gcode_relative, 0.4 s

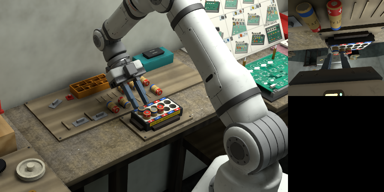R 455 -177 67, -72 26 -64, -35 -94 2, 28. Camera -92 792 848, 40 -72 -56, -86 -51 5

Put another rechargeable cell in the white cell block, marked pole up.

G91 G1 X15.8 Y-7.7 Z6.9 A-13.4 B-22.8 C5.2 S32.2
